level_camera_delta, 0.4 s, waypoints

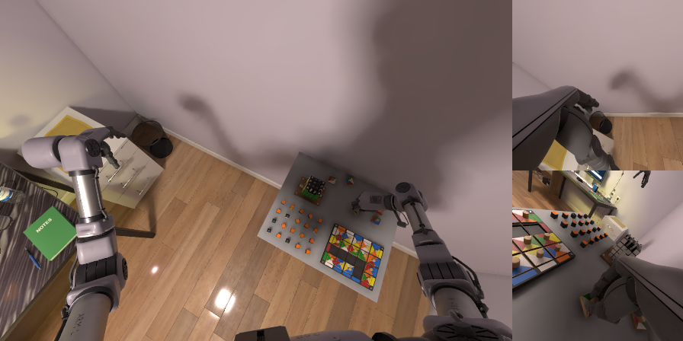R 473 906 161, 0 100 -1, -97 1 25, 4, tips 15 36 124, 21 56 125, 5 54 126, -11 40 62, -27 38 56. L -481 608 313, 0 100 0, 14 0 -99, 96, tips 15 12 123, 26 -105 124, 5 -106 125, -16 -106 122, -40 -102 103. Base. Camera 946, 0 93 36, 100 0 0

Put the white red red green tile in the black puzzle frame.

R499486491500575501496t501509497i500495498m500495498r500501496l500501497 L500500500500500500500
